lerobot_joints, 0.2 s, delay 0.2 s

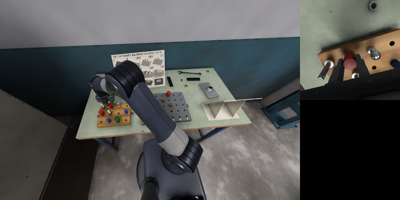R joints -47 54 65 0 61 48, 438 410 62, 0 -1 -100, -1 -100 1, 30. Torso joints 530. Base. Head -5 55. Camera 13 149 695, 57 -5 -82, -8 -100 0
{"j1.pos": -47.4, "j2.pos": 53.8, "j3.pos": 65.0, "j4.pos": -0.4, "j5.pos": 61.2, "j6.pos": 47.9, "grip.pos": 27, "t1.pos": 530.2, "forward.pos": 0.0, "left.pos": 0.0, "turn_left.pos": 0.0, "pan.pos": -4.8, "tilt.pos": 55.0}

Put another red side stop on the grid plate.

{"j1.pos": -47.4, "j2.pos": 52.6, "j3.pos": 64.7, "j4.pos": -0.4, "j5.pos": 62.8, "j6.pos": 47.8, "grip.pos": 0, "t1.pos": 530.3, "forward.pos": 0.0, "left.pos": -0.1, "turn_left.pos": 0.0, "pan.pos": -4.9, "tilt.pos": 55.0}
